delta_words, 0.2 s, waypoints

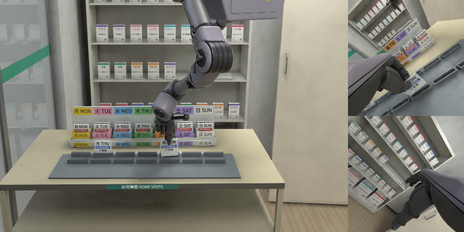R 227 393 2457, 21 89 41, -7 -41 91, 96, tips 15 -12 123, 26 105 124, 5 106 125, -16 106 122, -40 102 103. L -18 595 1586, 0 99 14, -1 14 -99, 0, tips 15 -39 124, 21 -55 125, 5 -53 126, -11 -40 63, -27 -37 57. Base. Camera 700, 0 30 95, 100 0 0

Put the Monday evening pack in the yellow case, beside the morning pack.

R right 0 L left 23 up 43 away 13 tipaway 0t502486495i499507497m500507497r500500497l500500498 B500500500
